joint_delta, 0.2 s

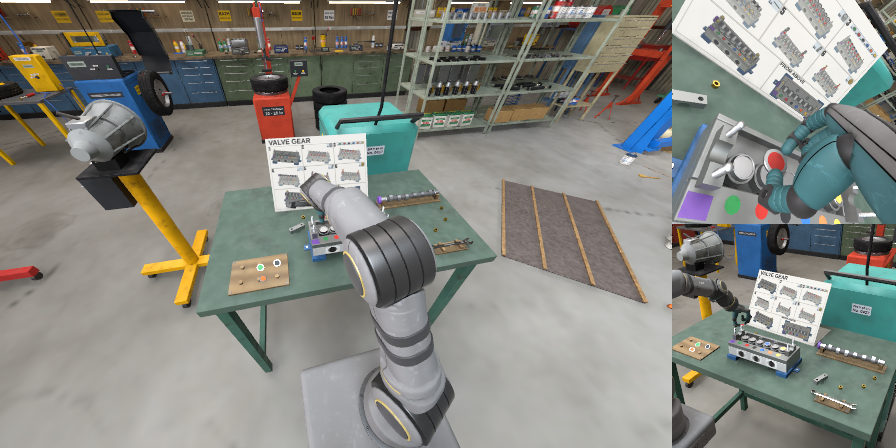R joints -29 17 -21 98 -24 37 51, 555 43 151, -1 0 -100, 91 -42 -1, 11, tips 14 22 91, 15 54 92, 5 38 52. Torso joints 536. Base. Camera 19 139 652, 70 -18 -70, -24 -97 0

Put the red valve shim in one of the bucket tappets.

R563533506527531406428489t500505498i501494497m500500501 B500500500
